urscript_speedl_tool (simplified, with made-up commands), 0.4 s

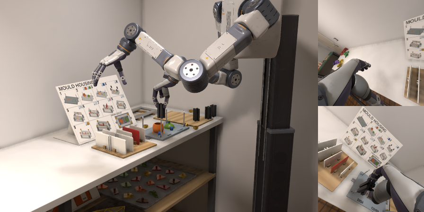R 11 491 1947, 0 100 0, -82 0 58, 22, tips 15 28 124, 23 65 125, 6 65 125, -10 42 56, -22 42 51. L -199 325 1664, 0 100 0, 99 0 14, 96, tips 15 12 123, 21 -106 124, 4 -106 125, -13 -107 122, -28 -104 102. Base. Camera 666, 0 25 97, 100 0 0

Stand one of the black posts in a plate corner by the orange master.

right: speedl(in_tool([0.001, 0.002, 0.013, -0.05, -0.03, -0.02]), a=5)
right: rq_move(236)
right: set_thumb([0.000, 0.000, 0.000])
right: set_index([0.000, 0.000, 0.000])
right: set_middle([0.000, 0.000, 0.000])
right: set_ring([0.000, 0.000, 0.000])
right: set_little([0.000, 0.000, 0.000])
left: speedl(in_tool([0.000, 0.000, 0.000, 0.00, 0.00, 0.00]), a=5)
left: rq_move(0)
left: set_thumb([0.000, 0.000, 0.000])
left: set_index([0.000, 0.000, 0.000])
left: set_middle([0.000, 0.000, 0.000])
left: set_ring([0.000, 0.000, 0.000])
left: set_little([0.000, 0.000, 0.000])
set_base([0.000, 0.000, 0.000])
